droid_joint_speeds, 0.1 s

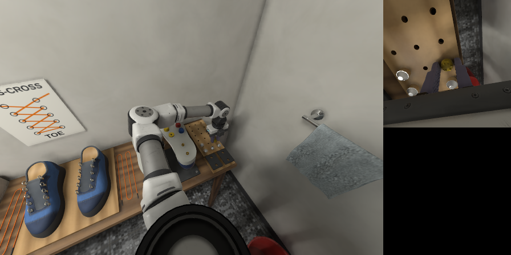R joints -32 93 106 94 88 74 93, 762 -125 14, 0 0 -100, 44 -90 0, 28. Torso joints 659. Base. Camera 251 2 640, 70 1 -72, 2 -100 0

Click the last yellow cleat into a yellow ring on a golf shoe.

[0.00, 0.00, 0.00, 0.00, 0.00, 0.00, 0.00, 1.00, 0.000, 0.000, 0.000, 0.00]
